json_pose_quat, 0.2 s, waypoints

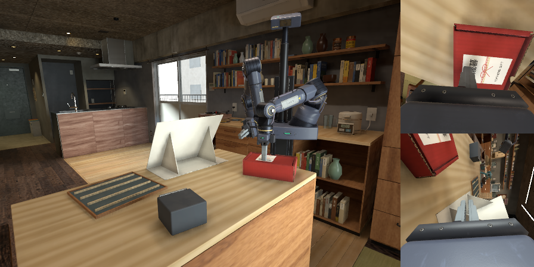R 470 -158 951, 89 -31 -34, 31 -16 94, 6. L 625 -5 887, 0 0 -100, -100 2 0, 0. Base. Camera 1657 163 1206, -88 -43 -19, -43 90 -2
{"right": {"position": [0.470, -0.158, 0.951], "rotation": [0.458, 0.678, 0.460, 0.344], "gripper": 0.006}, "left": {"position": [0.625, -0.005, 0.887], "rotation": [0.002, -0.699, 0.715, -0.001], "gripper": 0.000}, "base": [0.000, 0.000, 0.000]}

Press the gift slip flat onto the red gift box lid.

{"right": {"rotation": [0.459, 0.678, 0.460, 0.344], "gripper": 0.008}, "left": {"position": [0.625, -0.005, 0.886], "rotation": [0.001, -0.699, 0.715, -0.001]}, "base": [0.000, 0.000, -0.001]}
